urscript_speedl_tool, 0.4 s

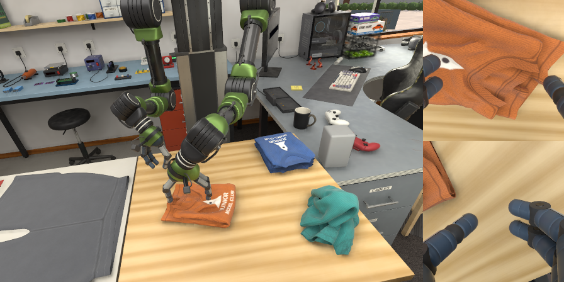R -231 545 702, 6 100 -4, -90 8 43, 30, tips 0 -24 146, 12 23 147, -12 23 147. L -110 552 541, 0 99 11, -99 1 -11, 100, tips 0 59 145, 12 -58 147, -12 -58 147. Base. Camera 632, -4 55 84, 100 7 0

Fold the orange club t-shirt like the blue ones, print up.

speedl(in_tool([-0.008, -0.085, 0.016, 0.00, 0.07, -0.08]), a=5) # right
rq_move(193) # right
set_thumb([0.000, 0.000, 0.000]) # right
set_index([0.000, 0.000, 0.000]) # right
set_middle([0.000, 0.000, 0.000]) # right
speedl(in_tool([0.006, 0.018, 0.015, 0.08, -0.01, 0.09]), a=5) # left
rq_move(124) # left
set_thumb([0.000, -0.039, 0.000]) # left
set_index([0.000, 0.036, 0.000]) # left
set_middle([0.000, 0.038, 0.000]) # left
set_base([0.000, 0.000, 0.000])
